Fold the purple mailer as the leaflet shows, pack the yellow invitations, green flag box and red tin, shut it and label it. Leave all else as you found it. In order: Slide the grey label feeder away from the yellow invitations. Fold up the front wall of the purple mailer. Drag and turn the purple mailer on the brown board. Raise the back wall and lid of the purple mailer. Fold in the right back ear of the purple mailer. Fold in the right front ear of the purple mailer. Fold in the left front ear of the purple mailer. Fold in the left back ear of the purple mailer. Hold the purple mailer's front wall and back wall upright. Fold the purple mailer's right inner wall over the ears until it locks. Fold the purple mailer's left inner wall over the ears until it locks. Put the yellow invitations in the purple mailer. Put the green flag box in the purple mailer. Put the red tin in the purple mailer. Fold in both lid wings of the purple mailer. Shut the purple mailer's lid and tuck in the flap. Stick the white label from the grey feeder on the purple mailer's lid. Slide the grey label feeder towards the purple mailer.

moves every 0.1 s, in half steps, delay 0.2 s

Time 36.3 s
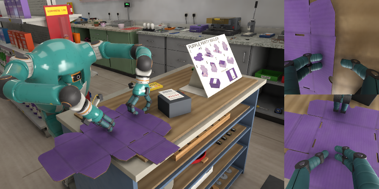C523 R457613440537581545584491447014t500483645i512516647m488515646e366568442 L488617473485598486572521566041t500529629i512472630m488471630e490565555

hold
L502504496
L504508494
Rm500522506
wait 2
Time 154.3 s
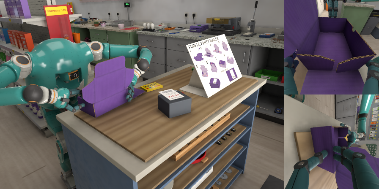C523 R424600479559550564534413536010t500481646i512509644m488509644e316579454 L458611515438551441431499572126t500590636i512411637m488411637e496580624

R496500514474500524500i500504501m500500499e524454496
R496500514472500526500i500506502m500503501
R498502514472500526500i500508502m500505502
R498506516472500526500t500501500i500507502m500505503
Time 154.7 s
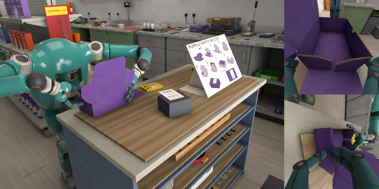C523 R423600480549568554547427550012t500479646i512510644m488508642e321570453 L458611515438551441431499573126t500590636i512411637m488411637e496580624

R498510518472498528500i500505502m500507504
R498512516472498526500m500507504
R496512512472500526500i500502501m500505502
R494512512472500524500
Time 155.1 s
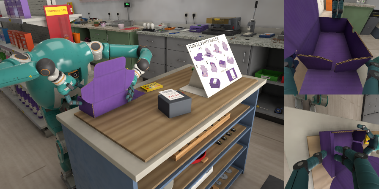C523 R422601483534586538559449563019t500480646i512517646m488514645e330564453 L458611515438551441431499572126t500590636i512411637m488411637e496580624

R496514512472500524500
R496516512472500524500e554476510
R496516510474500524500e554476512
R498518508476500522500e552482512
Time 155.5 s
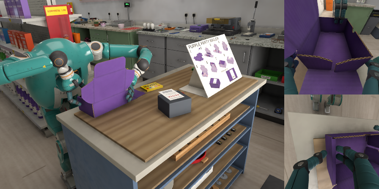C523 R421604485517597519566475571021t500480646i512518647m488518647e341559455 L458611515438551441431499573126t500590636i512411637m488411637e496580624

R498524508478500520500
R500528506478500518500
R500530506480500518500
R500528504484500514500
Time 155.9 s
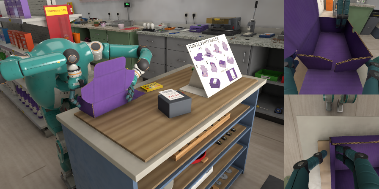C523 R420609487500600502568498573021t500480646i512518647m488518647e352557457 L458611515438551441431499573126t500590636i512411637m488411637e496580624

R500522504488500510500
R500520502490500508500
R502518502492500508500
R500520500492500506500
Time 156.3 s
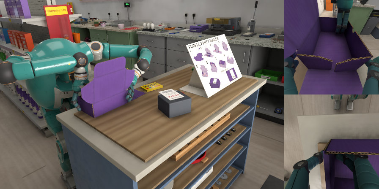C523 R420614487491599491568513572021t500480646i512518646m488518646e359557460 L458611515438551441431499573126t500590636i512411637m488411637e496580624

R498522498492500502500i500503501m500503501
R496520496492500498500m500505502
R494520494492500494500i500506503m500506503
R494520494492500494500i500507504m500507503
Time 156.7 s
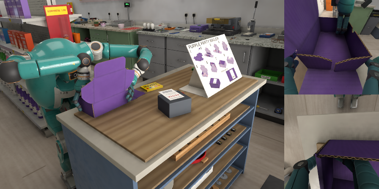C523 R420615488489598485567518572017t500480646i512515644m488514644e361557461 L458611515438551441431499572126t500590636i512411637m488411637e496580624

R494520494492502494500i500508505m500508504
R496520494492500494500m500509504
R496520494494500496500i500509506
R496522492496500498500i500510506m500510503
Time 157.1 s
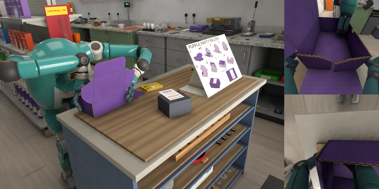C523 R420615488495598480569518570018t500480646i512515644m488515646e360556460 L458611515438551441431499573126t500590636i512411637m488411637e496580624

Ri500511506
Ri500512507m500510503
Ri500513507
Rm500510503
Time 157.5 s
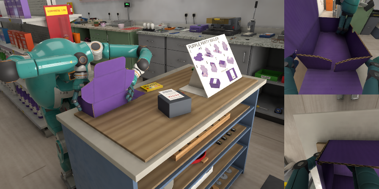C523 R420614489497598478569518570019t500480646i512515644m488517646e359556460 L458611515438551441431499573126t500590636i512411637m488411637e496580624

R498524492i500515507m500510502
hold
R498526492496500500500i500516506
R498526492494500498500i500517506
R498526492492500496500i500518506m500507501
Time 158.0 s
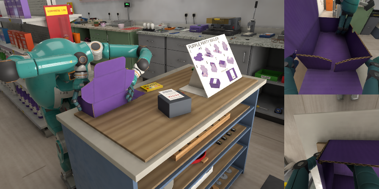C523 R420614489497598478569518570020t500480646i512515646m488520647e359556460 L458611515438551441431500573126t500590636i512411637m488411637e496580624

R498526492492500494500i500519506
R498526492492500496500i500520506m500505501
Ri500521506m500503501
Ri500522506m500501500
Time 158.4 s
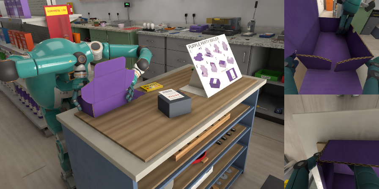C523 R420614489501597475570517570021t500480646i512515645m488523647e359556460 L458611515438551441431500573126t500590636i512411637m488411637e496580624

Ri500523506m500500501
Ri500524506m500499500
Ri500525506m500498500
Ri500526506m500497500
R500524490500502502500m500496500
R500516488508500504500i500527506m500496499
R502508488514500508500i500528506
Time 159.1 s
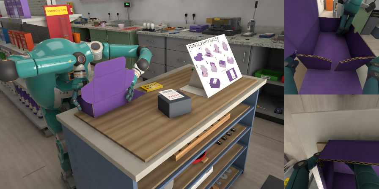C523 R420614489501597474570518570021t500480646i512515645m488522648e358556460 L458611515438551441431500573126t500590636i512411637m488411637e496580624

R504500488514500508500i500527506
R506494492516500504500
R506486494522500498500i500519503e478500490
R506478492526498492500i500509501e468500488
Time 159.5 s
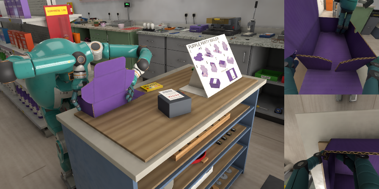C523 R420613487497599484569514572026t500480646i512528650m488519647e356556459 L458611515438551441431499573126t500590636i512411637m488411637e496580624

R506470488530498486500i500486497e456502484
R506470486532500480500t500506498i500518496m500496499e446506484
R504474486530500476500t500499500i500521495m500501500
R504480488530500476500i500516496
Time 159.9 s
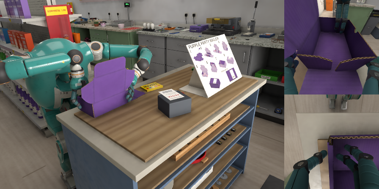C523 R421607485505600505568493573030t500480646i512535651m488519647e347557456 L458611515438551441431499572126t500590636i512411637m488411637e496580624

R504484488530500476500i500499497
R504486488528500474500i500492499
R502486488528500474500i500489500
R502488490530500474500t500502500i500488500m500498500
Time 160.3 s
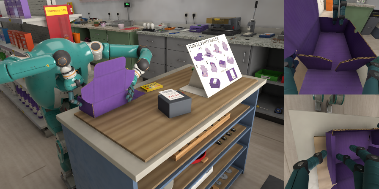C523 R423603483523594526564465568038t500479646i512551647m488519646e335561454 L458611515438551441431499572126t500590636i512411637m488411637e496580624

R502494490530500474500i500488500
R500498488528500474500i500488500
R498500488528500474500i500488500
R498502488528500476500i500488500e460530502
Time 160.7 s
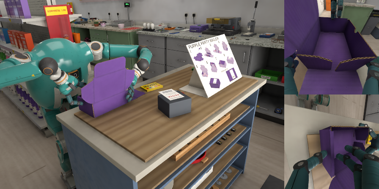C523 R424600481540580545554439558030t500481646i512538647m488518646e325568453 L458611515438551441431499572126t500590636i512411637m488411637e496580624

R498504490530500476500i500488500e462534504
R498506490526500476500t500502500i500487500m500499500e470534504
R498510494520500482500t500506498i500497499m500496499
R500512498514500488500t500512496i500495498m500491498
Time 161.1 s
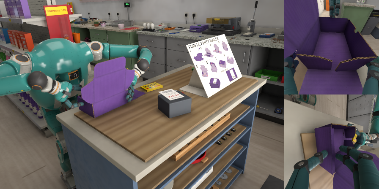C523 R423600479554559560541420543022t500481646i512524647m488517646e317575454 L458611515438551441431499573126t500590636i512411637m488411637e496580624

R502514500t500501500i500498500m500501500
R500518500502500498500t500502499i500495499m500497499
R500520502
R500520502i500496499
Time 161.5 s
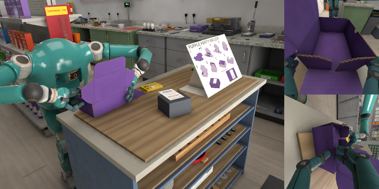C523 R423602478558550564534413536013t500488644i512519646m488517646e316579454 L458611515438551441431499573126t500590636i512411637m488411637e496580624

R502524502
R500524502498500506500
R500524502
hold
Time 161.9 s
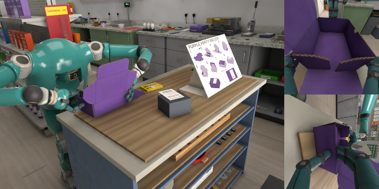C523 R423603478559548564533412536015t500488643i512521646m488521647e315580454 L458611515438551441431499573126t500590636i512411637m488411637e496580624

hold
hold
hold
R498508504494500508500t500493502i500494499m500494499
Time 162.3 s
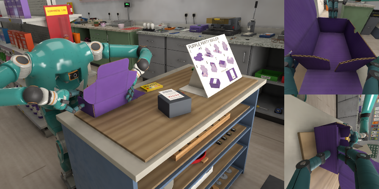C523 R423603478559549564533413536017t500488643i512523647m488523647e316580454 L458611515438551441431499573126t500590636i512411637m488411637e496580624

R496494504490502512500i500493499m500493499
R498488504486502516500i500492499m500492499
R500486504480502520500t500497501i500493499m500493499
R502490506476502524500m500494499
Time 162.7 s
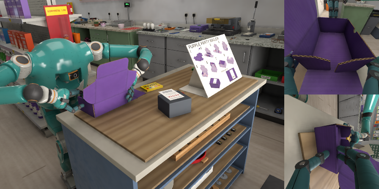C523 R423602478558554561538416539020t500483645i512520647m488520647e316576454 L458611515438551441431499573126t500590636i512411637m488411637e496580624

R504494506474500526500
R506496506472500526500i500499500e544456498
R506498506470500526500
R506502506470500528500t500501500i500500501m500499500 L500502502
